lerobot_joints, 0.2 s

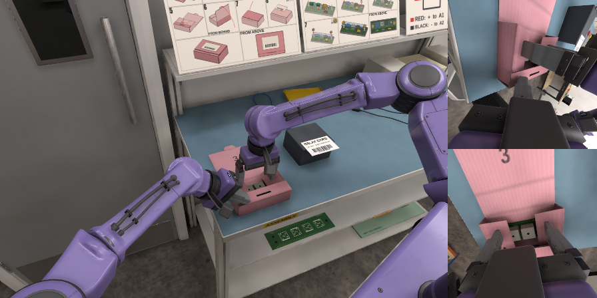R joints 122 32 59 103 -42 -85 101, 486 -111 46, 2 1 -100, -29 -96 -2, 90. L joints 109 35 67 103 -20 -54 39, 443 -31 62, -20 -69 -69, -19 -66 72, 0. Torso joints 651. Base. Camera 126 273 646, 59 -44 -68, -60 -80 0
{"right_j1.pos": 122.1, "right_j2.pos": 32.1, "right_j3.pos": 58.6, "right_j4.pos": 103.0, "right_j5.pos": -41.5, "right_j6.pos": -85.1, "right_j7.pos": 101.3, "right_grip.pos": 96, "left_j1.pos": 108.6, "left_j2.pos": 34.8, "left_j3.pos": 66.7, "left_j4.pos": 102.7, "left_j5.pos": -20.1, "left_j6.pos": -54.1, "left_j7.pos": 38.7, "left_grip.pos": 0, "t1.pos": 651.4, "forward.pos": 0.0, "left.pos": 0.0, "turn_left.pos": 0.0}

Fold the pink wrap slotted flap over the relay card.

{"right_j1.pos": 121.5, "right_j2.pos": 31.7, "right_j3.pos": 58.4, "right_j4.pos": 102.6, "right_j5.pos": -41.2, "right_j6.pos": -85.5, "right_j7.pos": 100.9, "right_grip.pos": 96, "left_j1.pos": 108.4, "left_j2.pos": 34.4, "left_j3.pos": 66.3, "left_j4.pos": 102.5, "left_j5.pos": -20.6, "left_j6.pos": -53.6, "left_j7.pos": 38.7, "left_grip.pos": 1, "t1.pos": 650.7, "forward.pos": 0.0, "left.pos": 0.0, "turn_left.pos": 0.0}
